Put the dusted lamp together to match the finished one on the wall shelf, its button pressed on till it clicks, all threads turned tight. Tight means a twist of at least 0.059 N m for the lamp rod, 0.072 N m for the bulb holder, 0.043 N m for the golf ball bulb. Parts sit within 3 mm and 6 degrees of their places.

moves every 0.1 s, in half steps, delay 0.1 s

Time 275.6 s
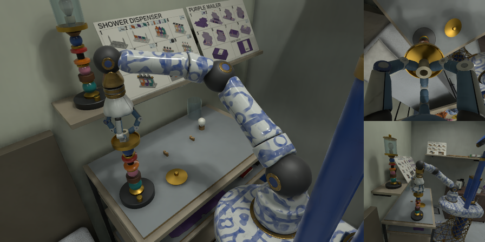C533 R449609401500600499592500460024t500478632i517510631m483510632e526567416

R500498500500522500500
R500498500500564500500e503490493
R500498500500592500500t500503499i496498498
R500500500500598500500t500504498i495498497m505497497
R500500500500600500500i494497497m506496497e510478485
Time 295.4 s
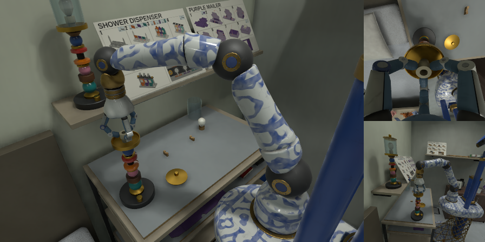C533 R449609401500600499600500505028t500477633i519510632m481509632e528544384

Rt500494500i505503500m494503500
Ri505503500m495504500
Rt500497500i504503501m496504501
Ri503502501
hold
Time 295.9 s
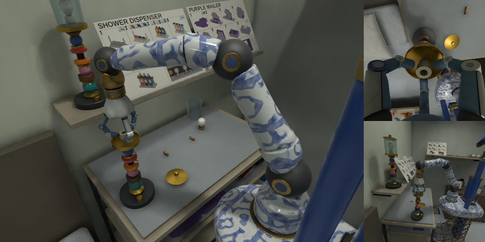C533 R449609401500600499600500505041t500470632i524514632m475514633e528544384

hold
R500484500t500496502i505502502m496503502
R504468502500498500500
R520460514500484500500
R537460529500470500500i501501501
R552472548500456500500
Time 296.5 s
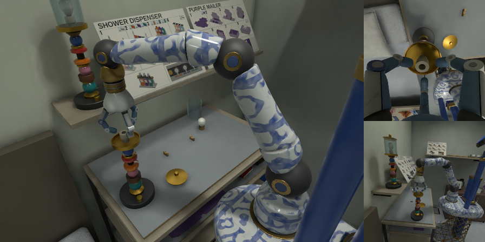C533 R450604402500600499599500510050t500467634i529516634m471516634e530543383

R565490561499444498500
R568510569498438497500e542490519
R566528574499438494500e534496526
R563544577500436493500
R561552578499436491500
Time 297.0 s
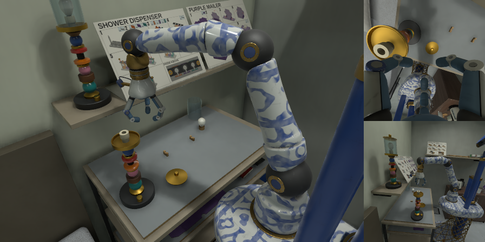C533 R467603419502600499581499558051t500466634i529517635m471517635e541540387

R558556580501438490500
R555560583504438491500
R553558583504438491500
R553556583504438491500
R552554585505438490500
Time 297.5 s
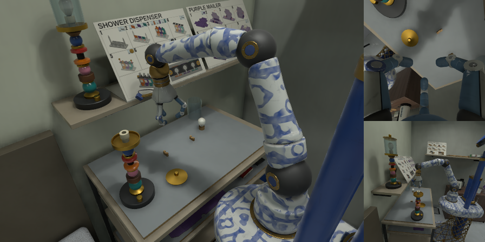C533 R484619441510599503533494594051t500466634i529517635m471517635e545542396

R550552587506438491500e518518541
R547552586506438491500e522520540
R547552586508438493500e521520539
R547552586509438492500e525518537
R548550588510438494500
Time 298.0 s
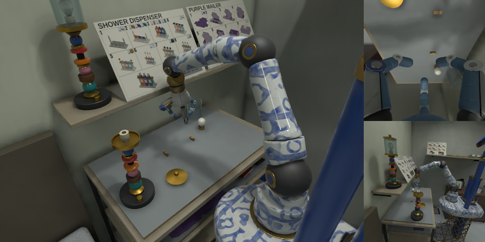C533 R498634465513598514474489596051t500466634i529517635m471517635e550548407

R548550588509438495500
R548552588511438495500
R549552589512438497500
R548550588511440498500
R543546579511446498500
